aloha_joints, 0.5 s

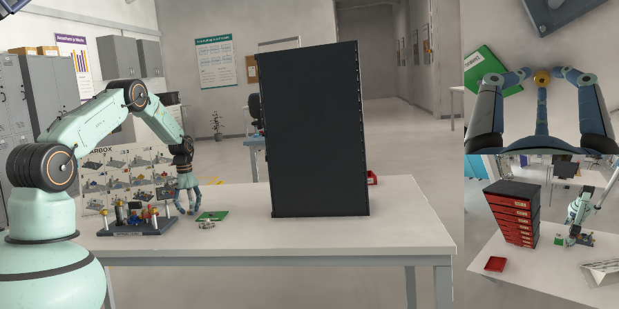R joints -15 52 70 -4 48 -40, 572 158 19, 0 -1 -100, 54 84 -1, 39, tips 0 -28 146, 24 14 147, -24 14 147. Torso joints 205. Base. Camera -524 -1008 472, 75 64 -16, 63 -77 -12
[-0.258, 0.901, 1.230, -0.074, 0.840, -0.695, 0.28, 0.000, -0.028, 0.146, 0.024, 0.014, 0.147, -0.024, 0.014, 0.147, 0.205, 0.000, 0.000, 0.000]

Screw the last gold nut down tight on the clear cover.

[-0.258, 0.902, 1.231, -0.074, 0.838, -0.694, 0.21, 0.000, -0.023, 0.146, 0.020, 0.012, 0.147, -0.020, 0.011, 0.147, 0.205, 0.000, 0.000, 0.000]
